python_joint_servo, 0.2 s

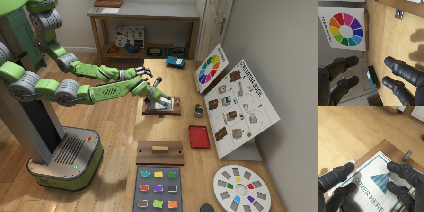R joints -10 31 35 38 57 -85 68, 734 48 850, 40 58 -70, 82 -57 0, 50, tips 18 -33 147, 18 33 146, -18 33 147, -18 -32 147. L joints -23 -29 77 55 -41 -72 75, 633 166 893, 83 47 -31, -34 -3 -94, 39, tips 18 28 146, 18 -27 146, -18 -27 147, -18 27 147. Torso joints 581. Base. Camera 816 -756 1539, -9 73 -68, 99 15 3
right.servo_j([-0.178, 0.544, 0.611, 0.665, 0.990, -1.486, 1.188])
right.gripper.move(0.050)
right.move_thumb(0.018, -0.033, 0.147)
right.move_index(0.018, 0.033, 0.146)
right.move_middle(-0.018, 0.033, 0.147)
right.move_ring(-0.018, -0.032, 0.147)
left.servo_j([-0.410, -0.500, 1.351, 0.954, -0.709, -1.253, 1.302])
left.gripper.move(0.039)
left.move_thumb(0.018, 0.028, 0.146)
left.move_index(0.018, -0.027, 0.146)
left.move_middle(-0.018, -0.027, 0.147)
left.move_ring(-0.018, 0.027, 0.147)
torso.move(0.581)
base.move(0.000, 0.000, 0.000)

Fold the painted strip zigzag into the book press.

right.servo_j([-0.179, 0.547, 0.614, 0.663, 0.986, -1.493, 1.195])
right.move_ring(-0.018, -0.034, 0.147)
left.servo_j([-0.290, -0.543, 1.495, 0.939, -0.419, -1.314, 0.632])
left.gripper.move(0.071)
left.move_thumb(0.018, 0.045, 0.146)
left.move_index(0.018, -0.046, 0.146)
left.move_middle(-0.018, -0.046, 0.147)
left.move_ring(-0.018, 0.045, 0.147)
torso.move(0.575)
